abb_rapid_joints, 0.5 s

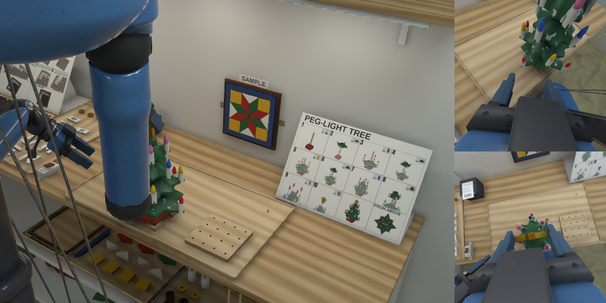R joints -39 1 128 -27 -101 38, 456 -42 337, 59 -11 -80, -19 -98 -1, 70. L joints 15 -16 113 44 -84 -74, 407 141 198, 36 -62 -69, -86 -50 0, 62. Torso joints 845. Base. Camera -604 -678 989, 80 30 -52, 37 -93 4
T_ROB_R: MoveAbsJ [-38.8,1.0,127.7,-27.3,-101.5,37.6], vmax, fine, tool0;
T_ROB_R: g_MoveTo 70.1;
T_ROB_L: MoveAbsJ [14.5,-16.3,113.4,44.1,-83.8,-73.8], vmax, fine, tool0;
T_ROB_L: g_MoveTo 62.1;
Set_torso [845.1];
Set_base [0.0,0.0,0.0];

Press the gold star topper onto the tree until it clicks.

T_ROB_R: MoveAbsJ [-40.1,0.9,129.3,-28.4,-103.3,37.5], vmax, fine, tool0;
T_ROB_R: g_MoveTo 86.2;
Set_base [-0.1,0.0,0.0];
